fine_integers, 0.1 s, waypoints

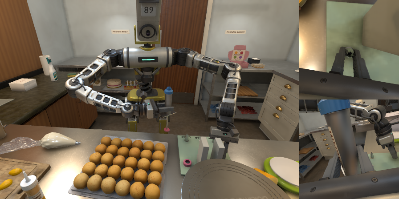R 369 91 189, -9 100 0, 100 9 0, 33. L 543 298 27, 32 -11 -94, -34 -94 0, 18. Base. Camera 1041 -57 560, -90 6 -44, 7 100 0
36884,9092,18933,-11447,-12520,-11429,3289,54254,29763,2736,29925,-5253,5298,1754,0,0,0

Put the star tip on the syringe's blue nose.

36848,9080,18967,-11443,-12516,-11431,1,54221,29782,2770,29914,-5281,5258,1154,-5,1,-3
